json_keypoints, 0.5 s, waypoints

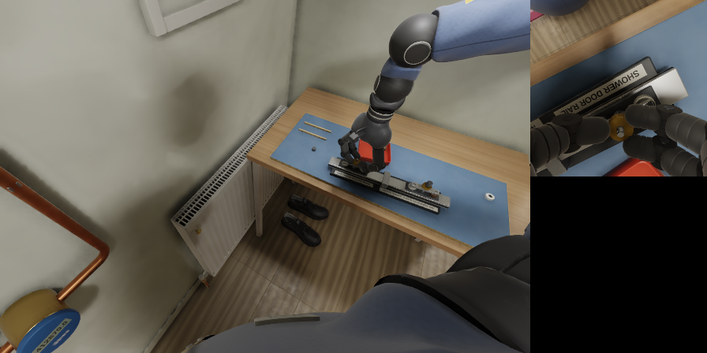R 527 -423 69, 0 0 -100, 97 25 0, 12, tips 0 -19 158, 15 15 160, -15 15 160. Base. Camera 140 -15 606, 60 -17 -78, -26 -96 1
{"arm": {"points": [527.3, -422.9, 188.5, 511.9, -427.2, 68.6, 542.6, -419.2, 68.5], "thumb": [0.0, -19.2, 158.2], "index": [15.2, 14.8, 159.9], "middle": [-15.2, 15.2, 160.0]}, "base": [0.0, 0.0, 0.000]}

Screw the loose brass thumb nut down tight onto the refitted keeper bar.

{"arm": {"points": [527.2, -422.3, 188.0, 509.8, -416.5, 68.0, 544.2, -428.5, 68.0], "thumb": [0.0, -22.2, 158.2], "index": [15.2, 17.8, 160.0], "middle": [-15.2, 18.3, 160.2]}}
